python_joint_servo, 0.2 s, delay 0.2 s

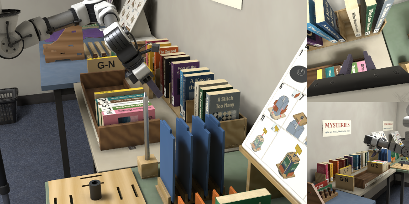R joints -18 104 93 114 112 84 -98, 712 -289 162, 55 -3 -83, -3 -100 1, 34. Torso joints 619. Base. Camera 355 -1510 630, 25 89 -37, 96 -28 -2
arm.servo_j([-0.319, 1.809, 1.624, 1.994, 1.963, 1.467, -1.702])
arm.gripper.move(0.034)
torso.move(0.619)
base.move(0.000, 0.000, 0.000)

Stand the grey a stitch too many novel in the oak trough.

arm.servo_j([-0.074, 1.807, 1.777, 1.805, 2.271, 1.473, -1.818])
